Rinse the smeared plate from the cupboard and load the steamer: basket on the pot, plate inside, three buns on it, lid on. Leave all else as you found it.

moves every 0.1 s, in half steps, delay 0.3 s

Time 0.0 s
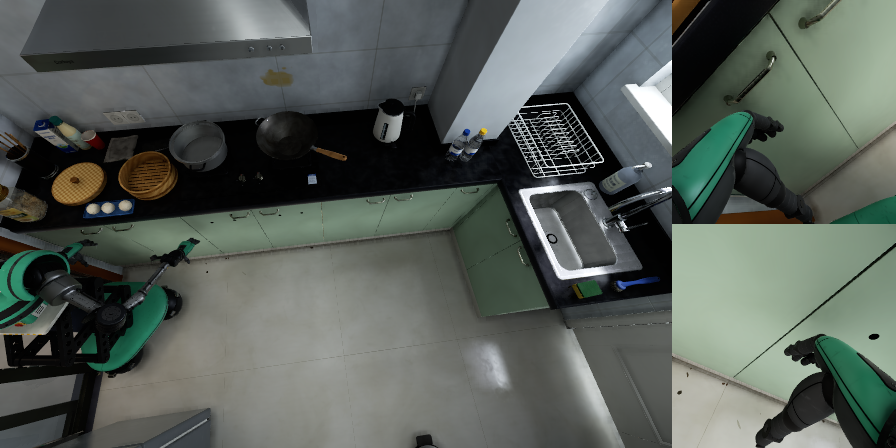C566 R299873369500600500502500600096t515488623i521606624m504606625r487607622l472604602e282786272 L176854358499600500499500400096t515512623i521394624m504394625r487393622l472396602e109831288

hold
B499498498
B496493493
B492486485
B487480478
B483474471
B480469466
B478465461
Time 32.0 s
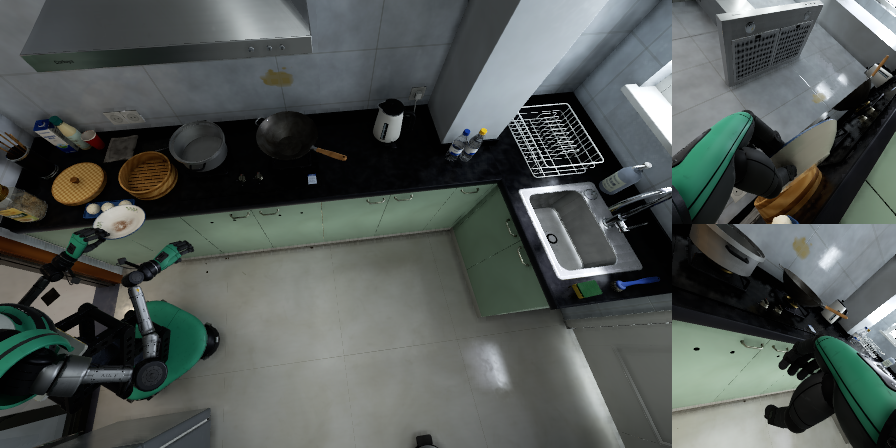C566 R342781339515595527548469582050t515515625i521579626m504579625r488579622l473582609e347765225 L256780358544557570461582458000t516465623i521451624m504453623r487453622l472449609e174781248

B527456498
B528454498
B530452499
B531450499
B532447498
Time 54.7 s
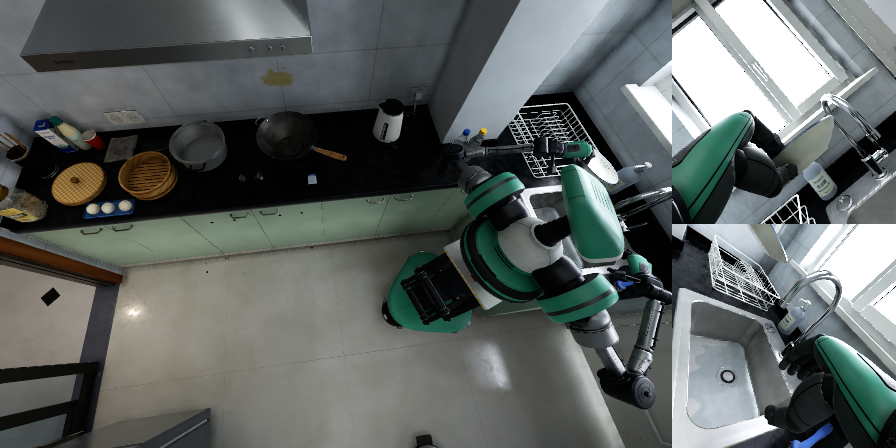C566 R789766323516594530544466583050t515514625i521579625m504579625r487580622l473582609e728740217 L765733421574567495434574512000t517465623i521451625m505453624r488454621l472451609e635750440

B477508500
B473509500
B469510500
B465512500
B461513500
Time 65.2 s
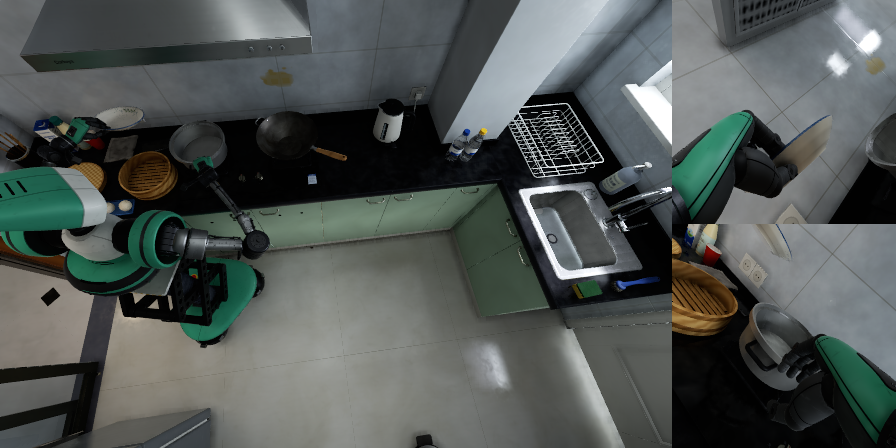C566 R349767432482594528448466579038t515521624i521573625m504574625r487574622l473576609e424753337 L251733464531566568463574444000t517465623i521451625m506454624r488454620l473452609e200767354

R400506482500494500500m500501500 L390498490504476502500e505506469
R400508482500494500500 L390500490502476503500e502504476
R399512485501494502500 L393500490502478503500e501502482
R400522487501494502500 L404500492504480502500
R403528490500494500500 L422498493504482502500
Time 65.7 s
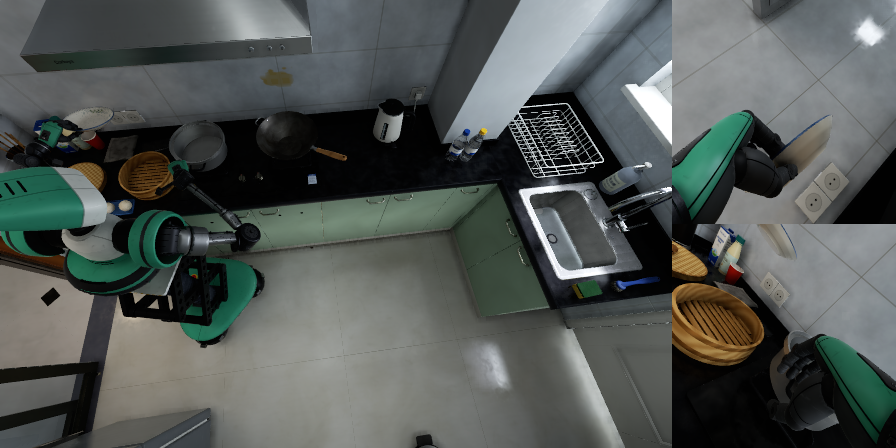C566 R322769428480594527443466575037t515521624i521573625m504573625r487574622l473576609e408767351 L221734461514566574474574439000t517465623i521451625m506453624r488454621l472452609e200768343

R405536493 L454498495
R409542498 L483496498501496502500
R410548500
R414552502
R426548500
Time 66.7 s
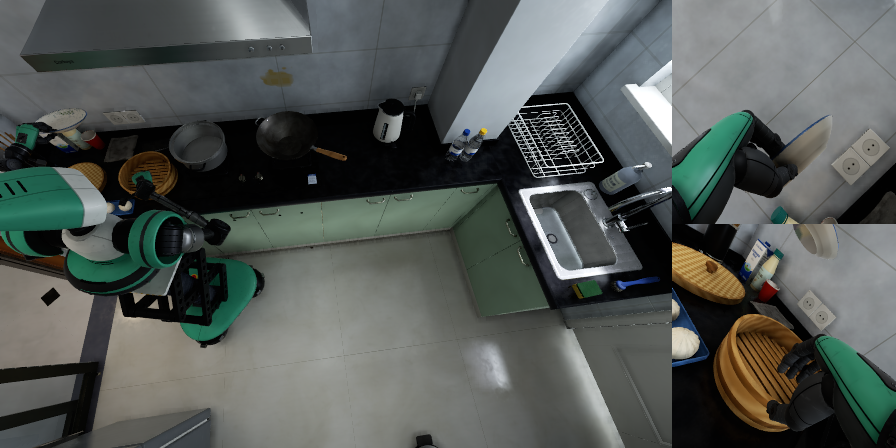C566 R273788426479594526439466572038t515520624i521573625m504573625r487574622l473576609e371781362 L197734460501566575482574435000t517465623i521451625m506453624r488454621l472452609e199768340

L500496497503500500500t500463480r499500500l502502499
hold
R503498500
hold
Lr501502500l501502499
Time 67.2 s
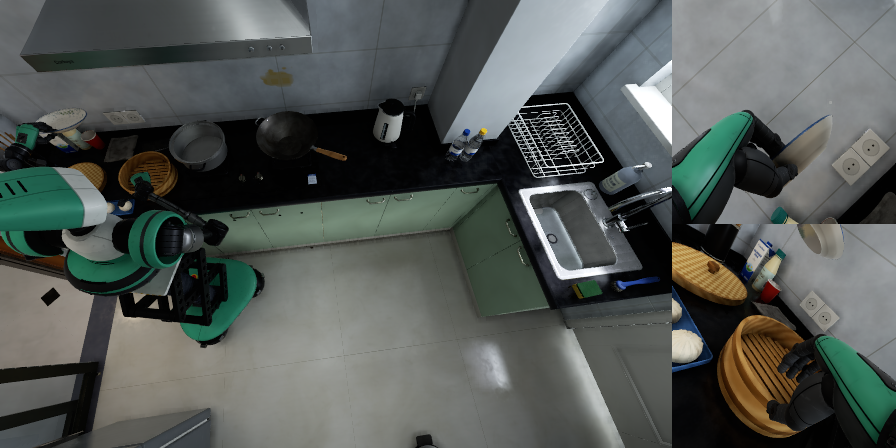C566 R271789426478594526440466572038t515520624i521573625m504573625r487574622l473576609e370781361 L197734460501566575482574436000t517465623i521451625m506453624r488454621l473452609e199768340

hold
hold
R504526499t500504500i500496500m500496500r500495500l500496500
R508552497t500505500m500495500r500494500l500495500
R506562495i500496500m500495500r500494500l500495500
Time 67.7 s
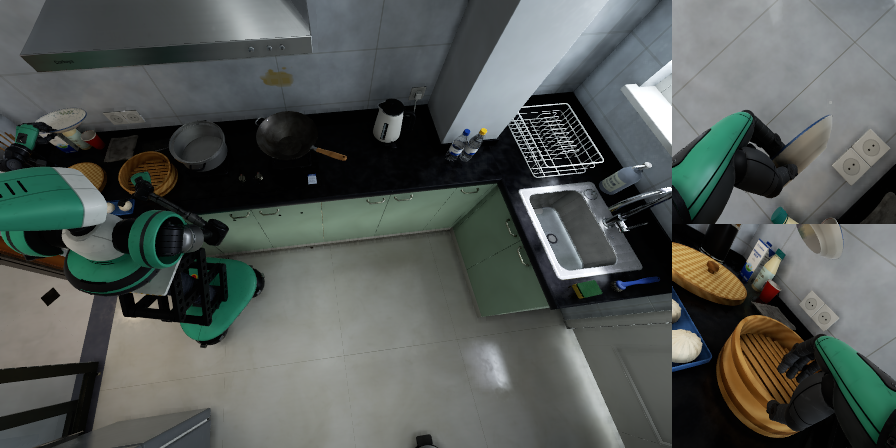C566 R271789426478594526440466572038t515520624i521573625m504573625r487574622l473576609e370781361 L197734460501565576482574436000t517465623i521451625m506453624r488454621l473452609e200768340

R503556498t500504500i500496500m500495500r500494500l500495500
R500534500t500503500i500496500m500495500r500494500l500495500
Rt500504500i500496500m500495500r500494500l500495500 Lm499507496l500501500
Rt500504500i500496500m500495500r500494500l500495500
R502498499t500504500i500496500m500495500r500494500l500495500
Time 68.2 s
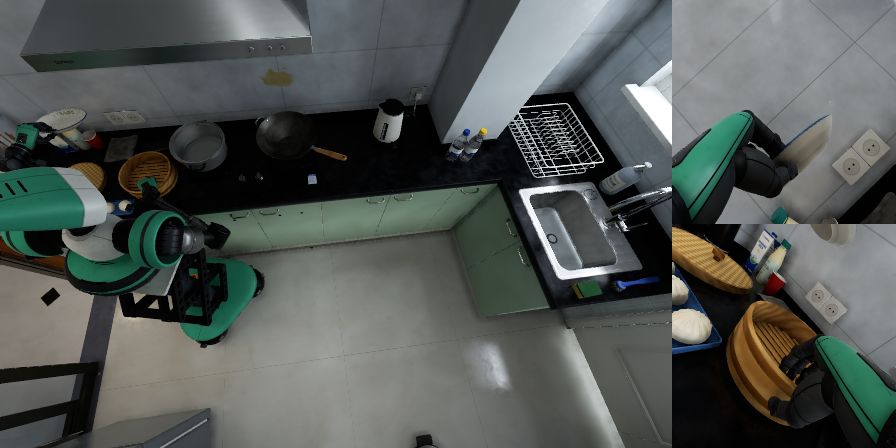C566 R272801426478594526440466572027t515525624i521568625m504567625r487567622l472570609e372783357 L197734460501565576482574436000t517465623i521451625m506453624r488454621l473452609e200768340

Rt500504500i500496500m500495500r500494500l500495500
Rt500504500i500496500m500495500r500494500l500495500 Lm502507495
Rt499500500i500495500m500495500r500494500l500495500
Ri500495500m500495500l500495500
Rt500499500i500495500m500495500l500495500
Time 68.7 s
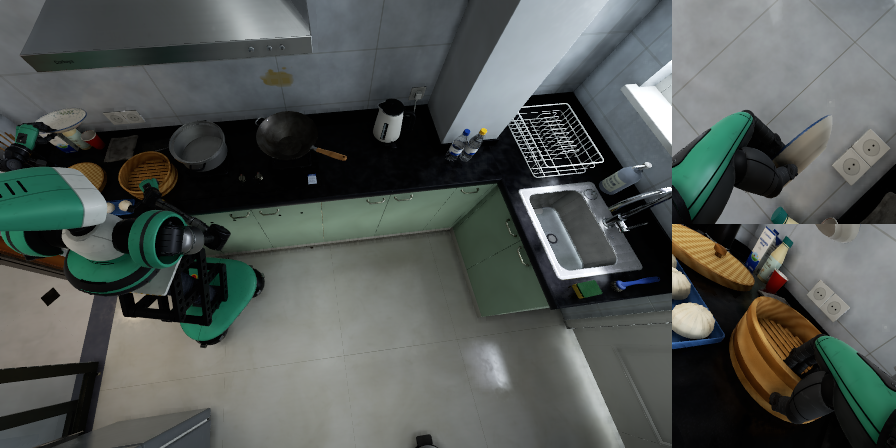C566 R272802426478594526440466572015t515531624i521562625m504559625r487557622l472562609e372783356 L197734460501565576482574436000t517465623i521451625m503454623r488454622l472452609e200768340

Ri500495500m500496500l500496500
Ri500495500
Rt501511497i500496498m500498498
Rt502525491i499489495m500494497r500496500l501498499
R499482496t504537483i498483491m501491495l501497499
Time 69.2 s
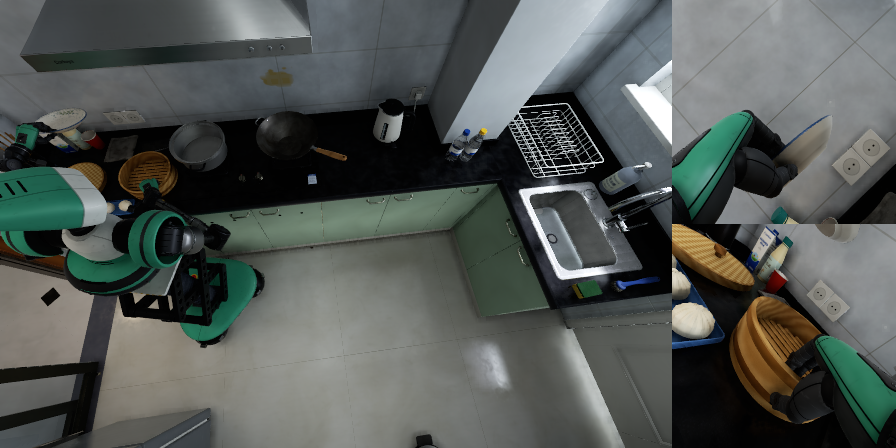C566 R272802426478594526440466572007t515531625i521554626m504552625r487551622l472555610e372783357 L197734460501565576482574436000t517465623i521451625m503454623r488454622l472452609e200768340

R494454492t504537482i498481490m501491495
R495426494501500502500i497480490m501490494r502493496
R499406496m500490495r502493496l500497499e491486532
R506394501e490480540 Lt500462480i497520490m502508495r500501500l499502499
R505388504i498479489m498490494r501496498e482478543
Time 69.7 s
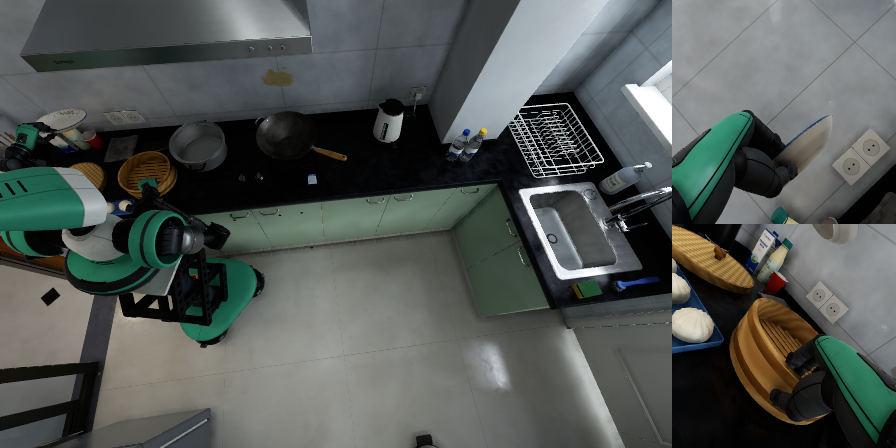C566 R272799425479594526440467572002t517535624i523553625m505549625r487549623l473554609e371783357 L197734460501566576482574436000t517465623i521451625m503454623r488454622l472452609e200768340

R506388505e477474547 Lm501507496
R509388506e488460561 Lm499505497
R525396514e522440576
R548410524t500536482m497490494l502499500e552430573 Lm501507496r500501499
R575436537503502500500l501499500e567450540
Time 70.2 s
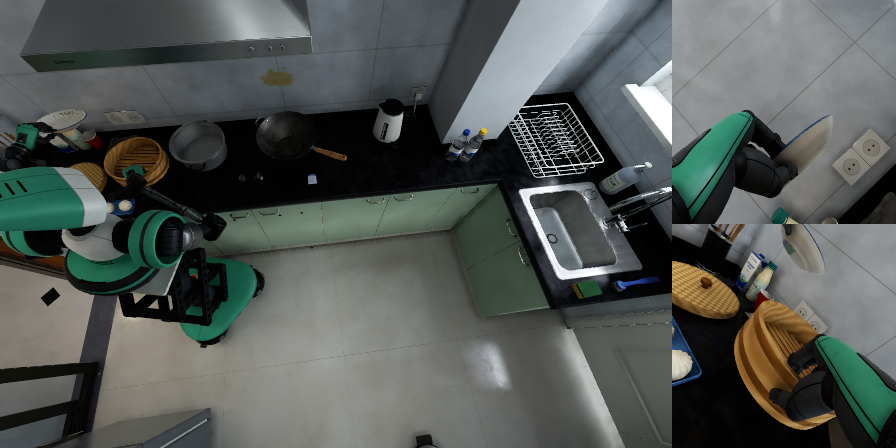C566 R273772425478594526440466572001t518535624i521553625m508549625r488547621l473551609e367778368 L197734460501565576482574436000t517465624i522451625m505454623r488454622l472452609e200768340

R591466545
R597488547
R599498549503500500500 Li497520490m502508495
R600500550504502499500 L523496500501504502500
R600500550 L558494501501512502500
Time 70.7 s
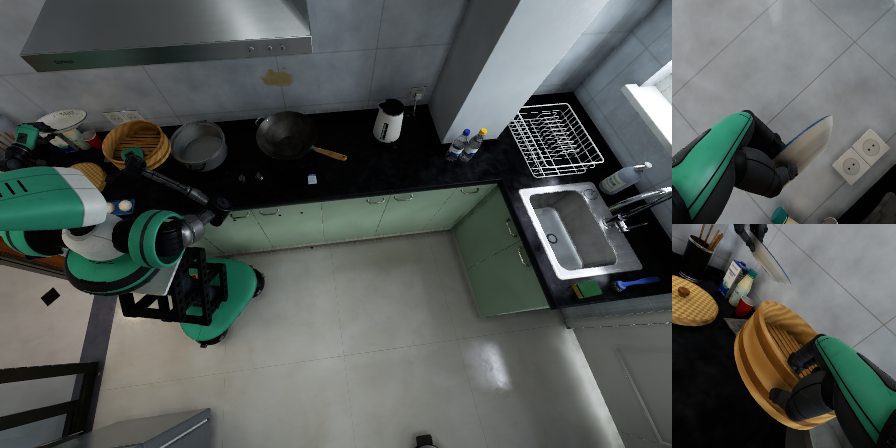C566 R287752433478594526440466572001t518535624i521553625m508549625r488547621l473551609e379764381 L197734460501566576482574436000t517465623i522451625m503454623r487454622l472452609e200768340

R601500549503502500500t499535482i498480490m497489493 L587490503500520500500
R601500549 L598488502500524500500m501507496
R601502545506502501500 L604490502500524500500
R601508539 L604490502499524498500
R595512527m498490494l501498499 L604490502499524498500
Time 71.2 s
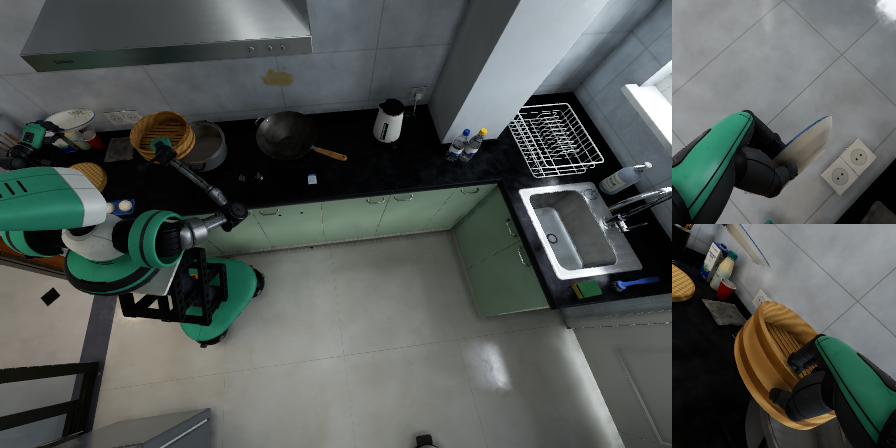C566 R314752446479594527441466573001t518535624i521553625m507549625r488547621l473551609e396762374 L208734460506566575477574437000t517465623i521451625m504454623r487454621l472452609e199768341

R581512515 L604490502500526500500t499462480m502508495
R553508508 L594490502500524500500
R523502500m497489493l501499500 L578490502500518497500
L550492500500512497500
L520494500
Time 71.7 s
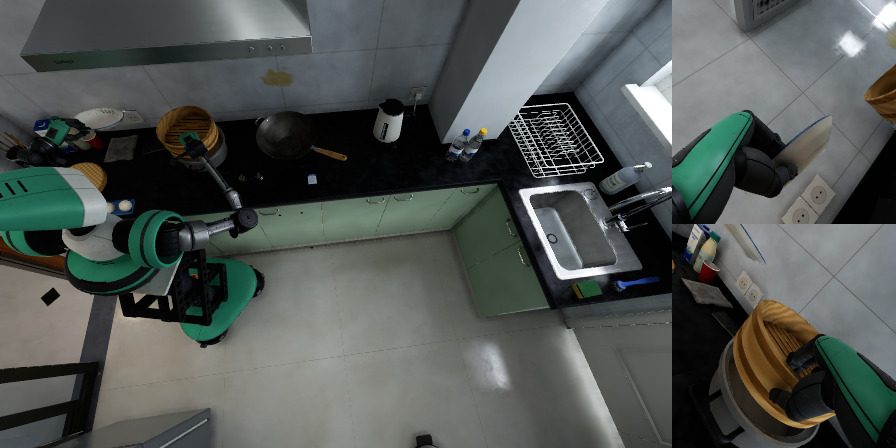C566 R339755456479593529441464573001t518535624i523553625m508549624r488547621l474551609e408759365 L237732462523568570463572442000t517465623i521451625m503454623r487454621l472452609e197764349

R499498498t498535483m500491495l501498499 L502496499
hold
hold
R493506498t498535482m497488493l501499499
R485522496502500499500
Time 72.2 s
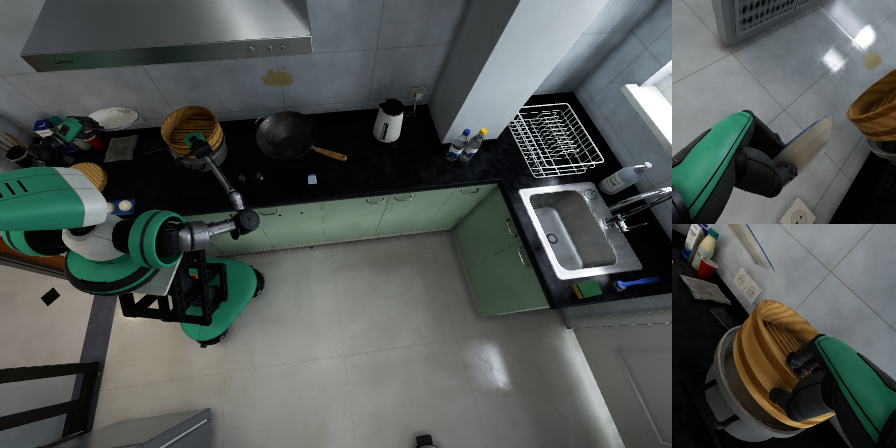C566 R342755456479593529441464573001t518535624i523553625m506549624r488547621l474551609e410759364 L248731462530569566458572444000t516465624i521451625m503454623r487454621l472452609e196762354

R486530495503498498500 Lt499462479m502509494
R492528496t498535482m499491494l501500500
R498524497 Lm502508495
R500522497i497481491m501492496 Lm500505497
R502516499t498535483m502494497l500499499 Lm501507496
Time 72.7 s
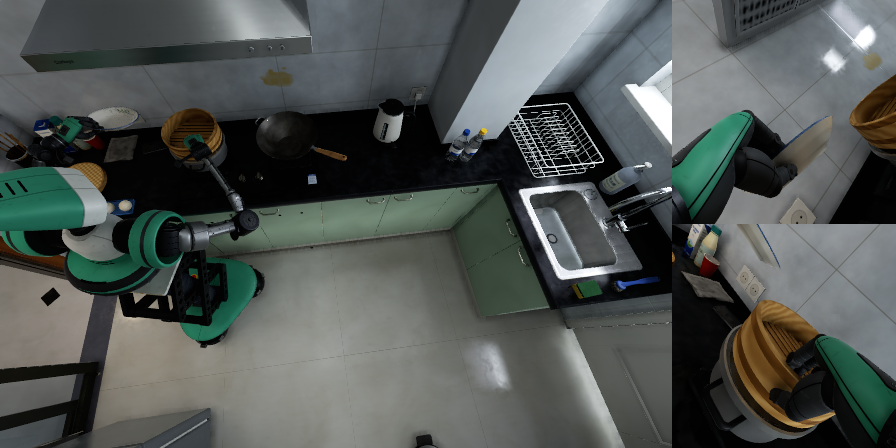C566 R340760456480594529440465572001t518535624i523553625m505549624r488547621l475552608e409760363 L248731462530568566458572444000t516465623i521451625m504454623r487454621l472452609e196762354

R502506499 Lm502509494
Rt498534483i500478489m501491494l499499499 Lm501507495
Lm500505497
Rt499532484 Lm499504498
R500500500500500500500t498516494i500490496m498495497r500498499l501500500
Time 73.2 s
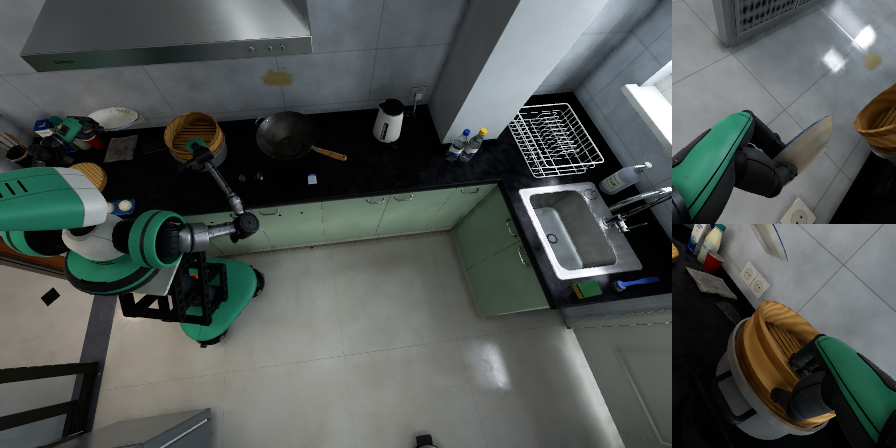C566 R340765456480594529440465572001t516536623i519554625m503549625r488548622l475552608e409762361 L248731462530568566458572444000t516465623i521451625m505454623r487454621l472452609e196762354

Rt499500500i499500500m497499500r500501500l501500500 Lm500506497
Rt500499500i499501500m498501500l500501500 Lm501507495
R500500497t500499500i500502500m500502500r500502500l500502500
Rt500499500i500502500m500502500r500502500l500503500 Lm499505497
Rt500497500i500503500m500503500r500503500l500504500 Lm498502499
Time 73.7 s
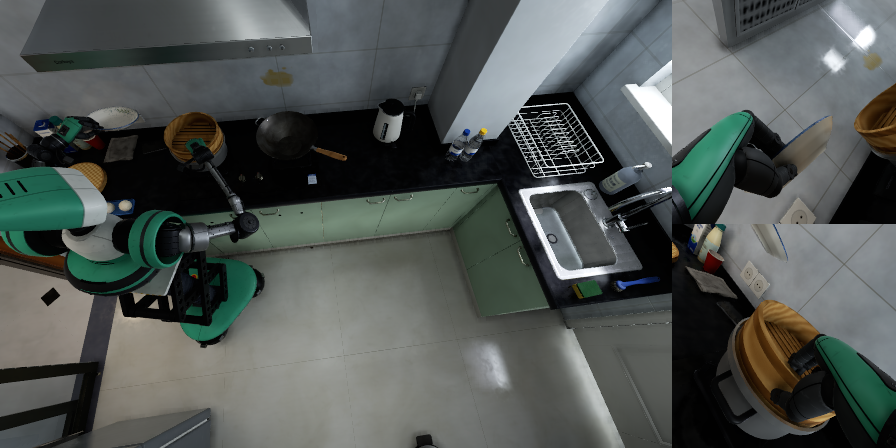C566 R340765456480594529440465572003t516535624i519554625m505550625r488548622l474553608e409762361 L248731462530568567458572444000t516464623i521450625m504453624r487454622l472452609e196762354

Rt499491500i500509500m499513500r500514501l500508501
Rt499488500i501513500m500512499r500518501l498513501 Li498521489m500507496
Rt499492500m499513500r500514500l499511501
Rt499498500i502506500m500508500r500509499l499509500
Rl499506500 Li499521490m502509495
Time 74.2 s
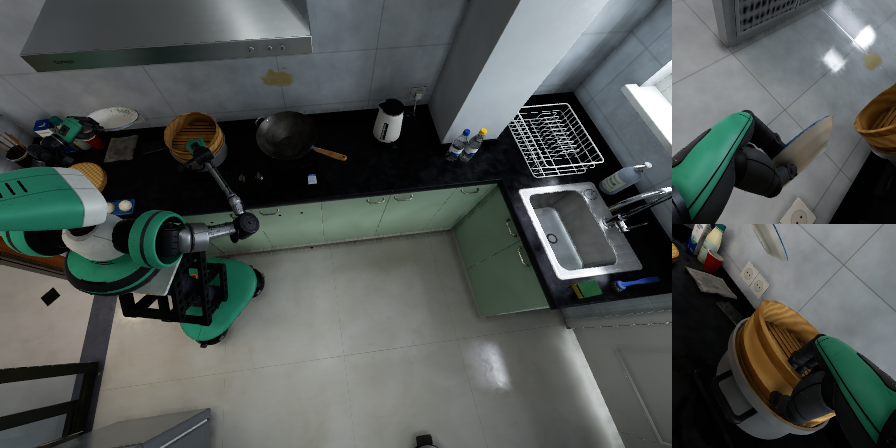C566 R340765455480594529440465572013t516530624i519559625m505556625r488554622l474558608e409762361 L248731462530568566458572444000t516464623i521450625m505453624r487454622l472452609e196762354

hold
hold
Lm502510494
L524498502
R500498500 L559500506500500500500m502508495
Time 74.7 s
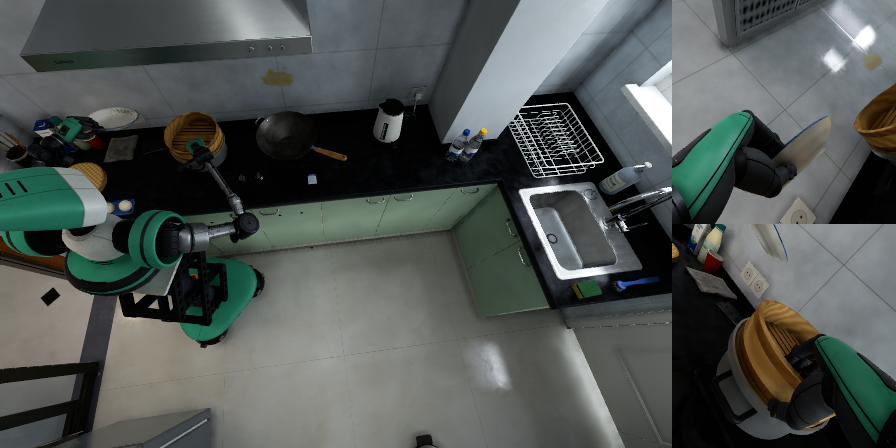C566 R340765455480594529440465572032t515523624i521570625m504570625r488570622l473572609e409762361 L248731462530568566459572444000t516464623i520450625m503454623r487454622l472452609e196762354

R500480500 L587500510498502501500m500505497e527508553
R503450500 L601502512498502501500m501506496e541514565
R509428496497504500500 L607502513498502501500m502509494e551518569
R519422488493508498500 L607502513498502501500m500506497e563518571
R533432481488512494500 L607500513498502501500m499504498e570516567
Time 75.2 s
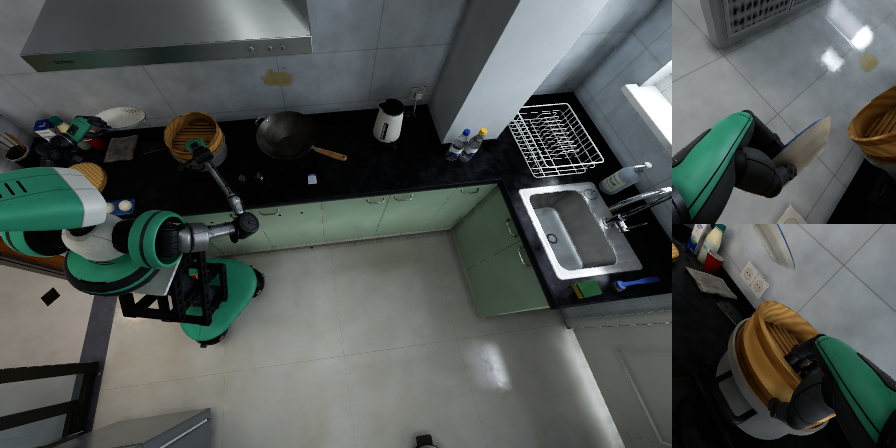C566 R340764455480594529440465572032t515523624i521570626m504570625r488571622l472573609e409761361 L259732464530570565458571444000t516464623i520450625m503454623r487454621l472452609e199763360

R547454473481516492500 L608500512497502500500m500505497e577514563
R556472468478520491500 L608502512497502500500e582510556
R559476466479522488500 L610502513497502502500
R552478469482520489500 L610502513497502502500
R541482475484514492500 L607502513
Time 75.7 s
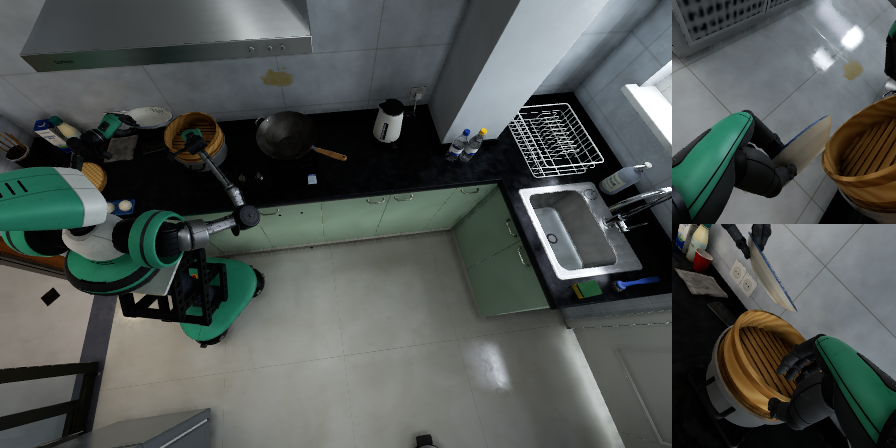C566 R347747452486596522446474580032t515523624i521570626m504570625r488571622l472573609e412753367 L288733468530573562456568441000t516464623i520450625m505453624r487454622l472452609e215767378

R525490484489508496500 L596502511497500500500
R512494493 L582502509
L554500505500502500500
R499498498500500500500 L523498500
hold
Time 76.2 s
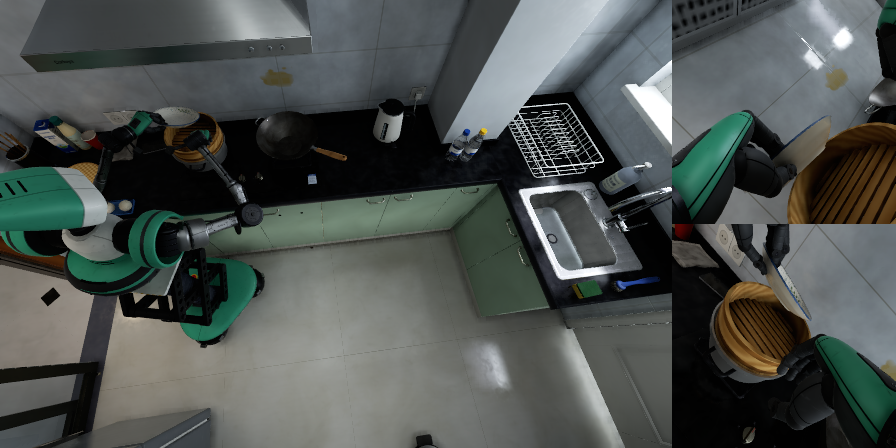C566 R359743444496600509457490590032t515523624i521570626m504570625r488571622l472573609e416747366 L316735472529576558454564439000t516464623i520450625m506453624r487454622l472452609e237767391

hold
hold
R500500500
hold
hold
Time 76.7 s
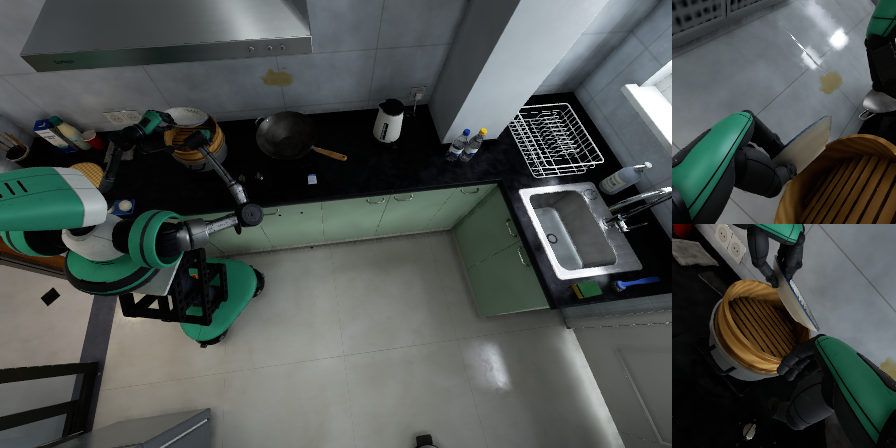C566 R360742444496600508458491590032t515523624i521570626m504570625r488571622l472573609e416747366 L323735472529577557453564439000t516464623i520450625m506453624r487454622l472452609e243766393

R499500498
hold
hold
hold
Rt500498501i500502501
